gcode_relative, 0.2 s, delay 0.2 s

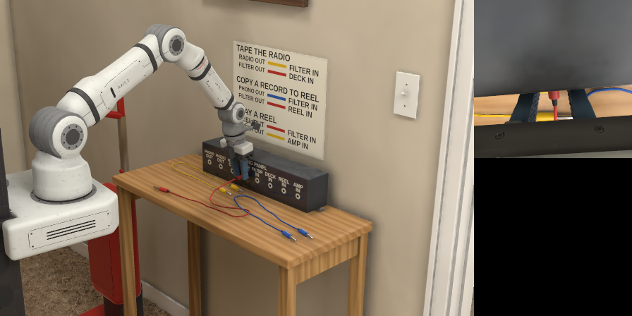R 721 133 55, 18 2 -98, 10 -99 0, 32. Camera -571 -1616 879, 56 76 -33, 81 -59 0

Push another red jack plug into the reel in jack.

G91 G1 X-1.8 Y0.5 Z10.0
